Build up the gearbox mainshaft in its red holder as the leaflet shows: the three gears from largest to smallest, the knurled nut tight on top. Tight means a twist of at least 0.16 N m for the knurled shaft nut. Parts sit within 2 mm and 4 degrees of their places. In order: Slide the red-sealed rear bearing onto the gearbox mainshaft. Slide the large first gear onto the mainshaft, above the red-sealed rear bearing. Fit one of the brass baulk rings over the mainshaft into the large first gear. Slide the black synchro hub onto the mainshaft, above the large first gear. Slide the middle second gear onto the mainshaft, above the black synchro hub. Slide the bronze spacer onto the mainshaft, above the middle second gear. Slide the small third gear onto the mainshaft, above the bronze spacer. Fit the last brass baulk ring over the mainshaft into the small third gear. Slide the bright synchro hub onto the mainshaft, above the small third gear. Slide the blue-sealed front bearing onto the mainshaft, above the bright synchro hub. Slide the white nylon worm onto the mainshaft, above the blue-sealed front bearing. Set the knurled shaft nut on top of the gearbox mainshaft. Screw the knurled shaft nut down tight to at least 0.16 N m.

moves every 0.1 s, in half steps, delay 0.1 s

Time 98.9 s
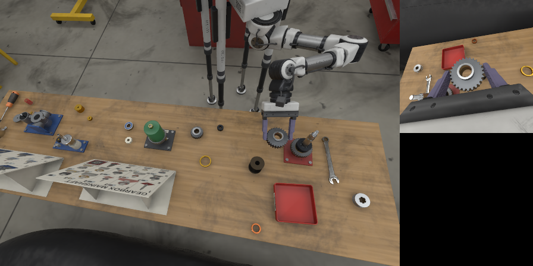C564 R555670322499564423400500502075e629658407

R597474537500486500500
R593478529500488500500
R586484522500490500500
R573492512499492501500
R562498504497494500500
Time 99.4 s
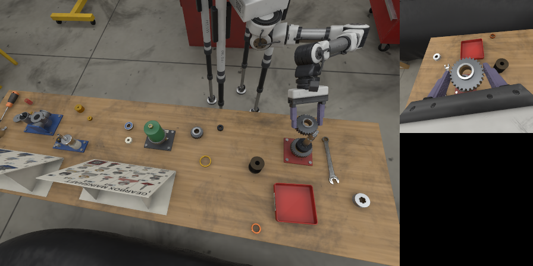C564 R579665330507565424400500490075e638661426

R544506496499496499500
R527510490
R513508490
R504502496
R500498500
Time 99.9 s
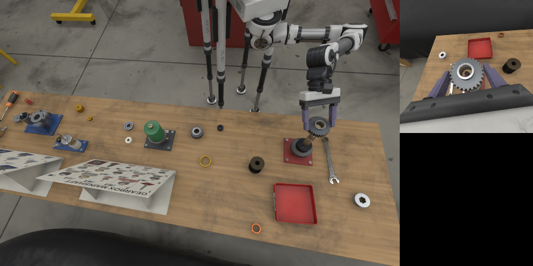C564 R588668329509565424401500488075e641665431

hold
hold
R503514494
R506532489
R504544490
R501544496499500501500
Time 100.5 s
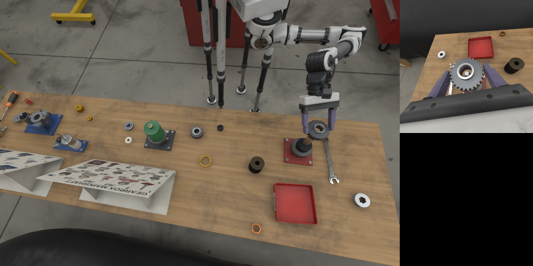C564 R589673327509564424401500488075e641667431

R500538500
R500530503
R500526503
R500528503
R499526501
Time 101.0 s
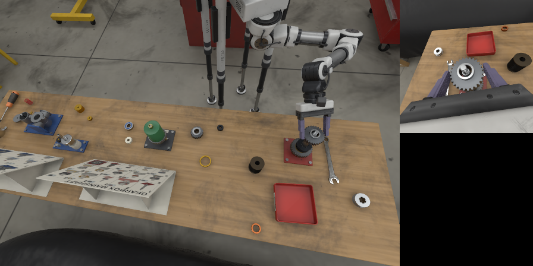C564 R589683326509564424401500488075e642674433

R499522501
R500510503
hold
hold
hold
R500512500
